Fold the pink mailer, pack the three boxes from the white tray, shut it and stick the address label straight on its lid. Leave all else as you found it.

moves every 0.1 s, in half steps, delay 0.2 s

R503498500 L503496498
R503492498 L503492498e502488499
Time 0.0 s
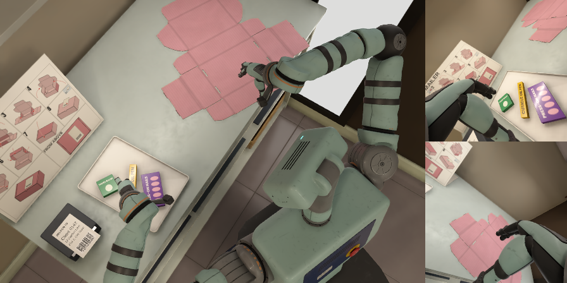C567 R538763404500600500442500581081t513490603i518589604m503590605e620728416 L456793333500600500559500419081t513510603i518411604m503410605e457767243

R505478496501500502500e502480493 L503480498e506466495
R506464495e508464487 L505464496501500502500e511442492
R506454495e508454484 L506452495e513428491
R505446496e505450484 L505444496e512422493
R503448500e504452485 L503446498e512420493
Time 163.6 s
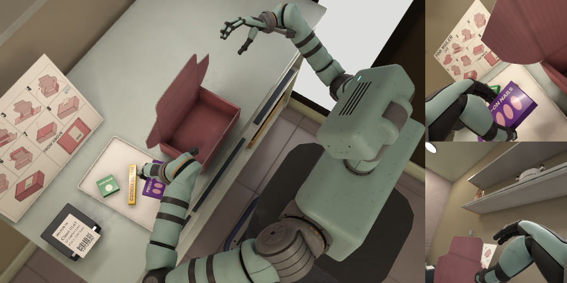C567 R525768443438538431432430522060t513503605i518576606m504576605e615800425 L472807353500600500590500457053t513495605i518430605m503430605e481764267

L529488524502574499500
L533494533502570499500
L541498552499576498500
L548498572499582498500
L551498587502586499500
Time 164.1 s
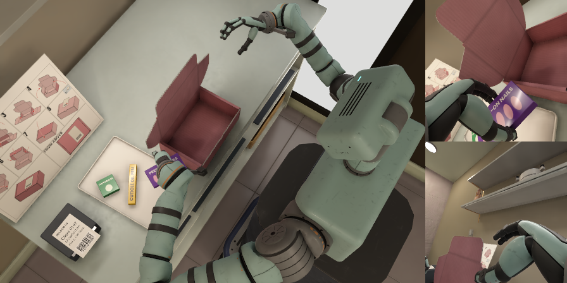C567 R525768443438538431432430522060t513503605i518576606m504576605e615800425 L479804359499600500545500411053t513495605i518430605m503430605e480759264

L551500591502586499500
L548500586502578499500
L543500575502566499500
R503496498 L531504552500546500500
L519512531500526500500
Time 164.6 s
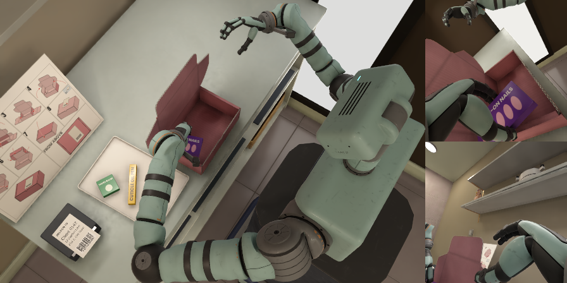C567 R525768443438538431432430522060t513503605i518576606m504576605e615800425 L492804383500600500464500407053t513495605i518430605m503430605e476760292

L508550511500512500500
L503588500
L500590497
L500574497
L500552497
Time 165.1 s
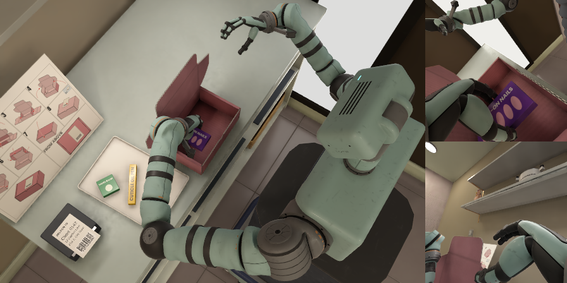C567 R525768443438538431432430522060t513503605i518576606m504576605e615800425 L496818389500600499447500415053t513495604i518430605m503430605e481769299

L502534496
L502522496
L502514499
hold
L500500497
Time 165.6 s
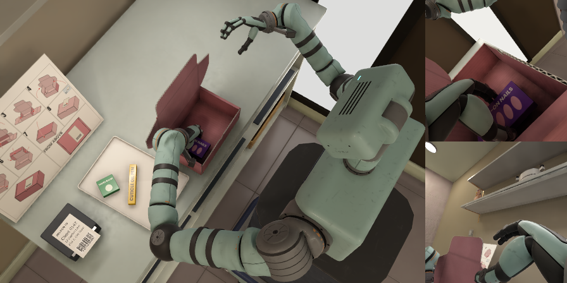C567 R525768443438538431432430522060t513503605i518576606m504576605e615800425 L496830389500600499447500415053t513495604i518430605m503430605e484775299

hold
hold
hold
hold
hold
L500494497
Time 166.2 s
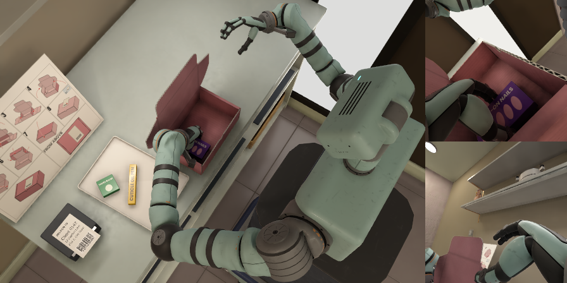C567 R525768443438538431432430522060t513503605i518576606m504576605e615800425 L496831389500600500447500415053t513495604i518430605m503430605e484775299

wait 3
L502498499t500494500i499503500m500502500
Lt500499500i500501500m500501500
Lt500501500i500499500m500499500
Lt500501500i500498500m500498500
Lt500502500i500498500m500497500
Lt500502500i500497500m500497500
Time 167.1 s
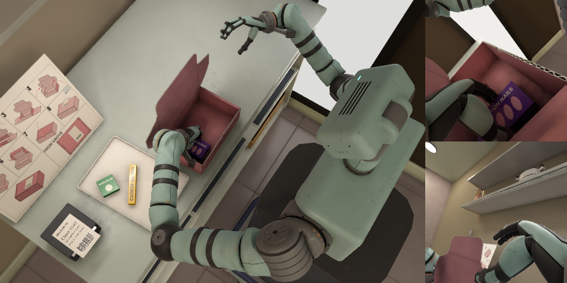C567 R525768443438538431432430522060t513503605i518576606m504576605e615800425 L496831389500600500447500415057t513498604i518428605m503429605e484775299

Lt500504500i500494500m500494500
Lt500501500
hold
hold
L500488497
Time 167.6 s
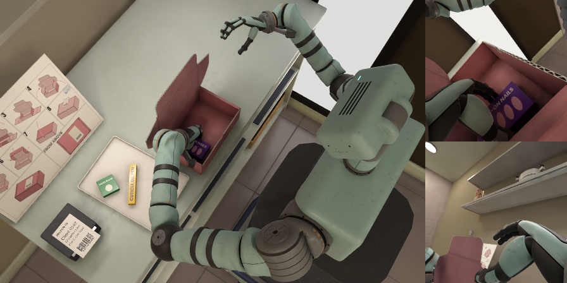C567 R525768443438538431432430522060t513503605i518576606m504576605e615800425 L496831389500600500447500415066t513500604i518422605m503422605e484775299

L500470497
L502446499
L502422499
L500410497t500494500i500506500m500506500
L502404499t500488500i500512500m500511500
